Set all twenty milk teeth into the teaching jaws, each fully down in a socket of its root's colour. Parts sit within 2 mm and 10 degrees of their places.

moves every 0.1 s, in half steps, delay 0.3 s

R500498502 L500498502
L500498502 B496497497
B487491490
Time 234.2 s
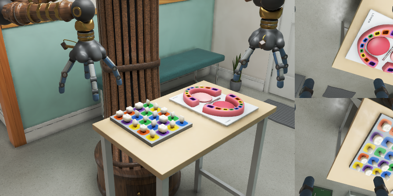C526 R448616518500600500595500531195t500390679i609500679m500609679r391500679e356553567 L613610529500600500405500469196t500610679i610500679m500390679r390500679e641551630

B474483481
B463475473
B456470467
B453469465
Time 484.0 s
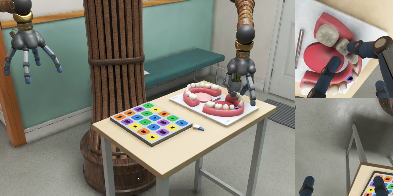C526 R378616561500600500599500514195t500390679i609500679m500609679r391500679e300553630 L608653578500600500595500532023t500522677i622500675m500479677r384500677e622552678

L428494439500480500500t500502501i510500492m500498501r484500489e472510423
L428496441500480500500i510500492r487500491e468512423
L428498441502480502500i509500492r490500493e464512424
L430498440500480502500r494500495e460514420
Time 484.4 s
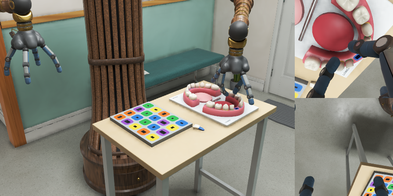C526 R378616561500600500599500514195t500390679i609500679m500609679r391500679e300553630 L593648565499600501588500547029t500524678i636500666m500476678r365500666e618550662

L428498441500480500500i503500497e459512427
L428498441500480500500e455510427
L430498440500480500500i501500499r497500497e451510428
L430502440500480502500e447514430
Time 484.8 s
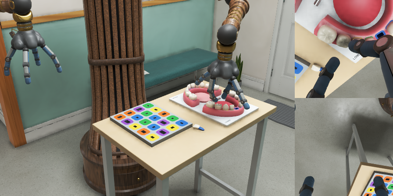C526 R378616561500600500599500514195t500390679i609500679m500609679r391500679e300553630 L579648553498600502581500559030t500525679i644500659m500475678r356500659e612552650

L430510442500480502500e443516433
L439522447498480500500r496500496e442520439
L448532456498480500500e445524450
L469536476498484500500
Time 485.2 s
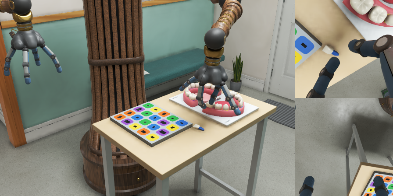C526 R378616561500600500599500514195t500390679i609500679m500609679r391500679e300553630 L562649537497600504569500573030t500525679i645500657m500475678r357500660e599555631

L487532492498488500500
L498518500498492502500
hold
hold
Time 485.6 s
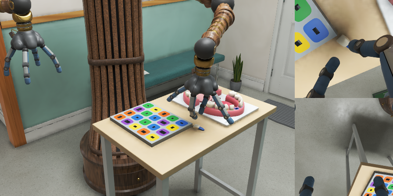C526 R378616561500600500599500514195t500390679i609500679m500609679r391500679e300553630 L554656530497600503560499580030t500525679i646500657m500475678r357500660e592559624

hold
L502514500500502498500
L502528500
L500534502500502500500
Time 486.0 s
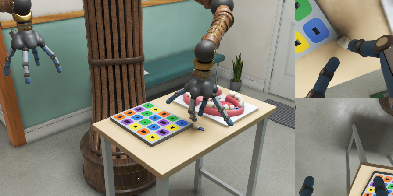C526 R378616561500600500599500514195t500390679i609500679m500609679r391500679e300553630 L554657530496600503558500582030t500525679i646500657m500475678r357500660e591561625

L500534504
L500530504
L500524502e487508490
L500516502
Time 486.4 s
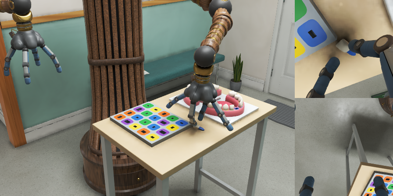C526 R378616561500600500599500514195t500390679i609500679m500609679r391500679e300553630 L554663530496600503559500581030t500525679i646500657m500475678r357500660e589563624

L500508502
hold
L500500502
hold
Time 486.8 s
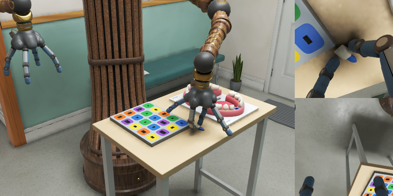C526 R378616561500600500599500514195t500390679i609500679m500609679r391500679e300553630 L554669530496600503559500581030t500525679i646500657m500475678r357500660e587566623

hold
Lt500498500m500502500r497500497
Lt500496500m500504500
Lt500496500m500504500
Lt500496500m500504500r497500497
Lt500496500m500505500
Lt500496500
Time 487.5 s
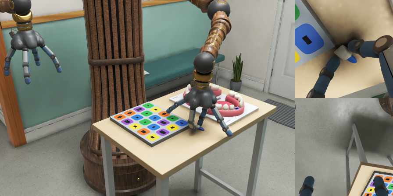C526 R378616561500600500599500514195t500390679i609500679m500609679r391500679e300553630 L554669530496600503559500581027t500523679i646500657m500477679r357500660e587566623

Lt500500499m500501499
Lt500497498i498500502m500505497r498500498
Li496500504m500506496r501500501
Lt500496498i494500505r503500503
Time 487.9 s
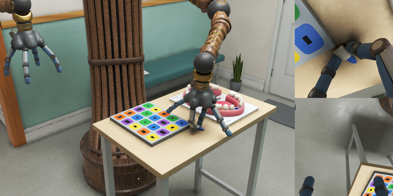C526 R378616561500600500599500514195t500390679i609500679m500609679r391500679e300553630 L554669530496600503559500581019t500519679i646500657m500480680r358500661e587566623

Li492500506r504500503
Li492500506m500504498
Li493500505r503500502
L500496502i494500504r504500503
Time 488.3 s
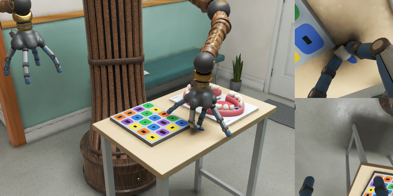C526 R378616561500600500599500514195t500390679i609500679m500609679r391500679e300553630 L554669530496600503559500581018t500519679i641500661m500482678r361500664e587566623

Li494500504r505500503
L502494502
L502490502i496500503r503500502
L500482502i496500503r504500503
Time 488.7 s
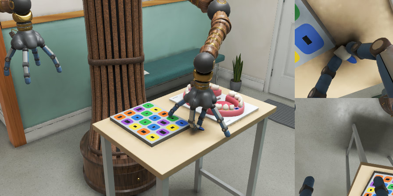C526 R378616561500600500599500514195t500390679i609500679m500609679r391500679e300553630 L554669530496600503559500581018t500519678i633500667m500481678r366500667e587566623

L500474504
L500466504r502500501
L500460502
L500460502
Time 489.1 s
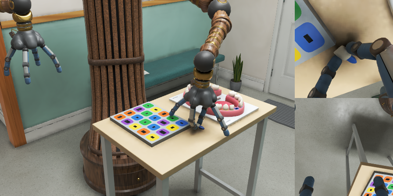C526 R378616561500600500599500514195t500390679i609500679m500609679r391500679e300553630 L554667530496600503559500581018t500519678i628500670m500481678r370500670e588565624

L502466502t500496498r501500500
L502480502
hold
L500498502
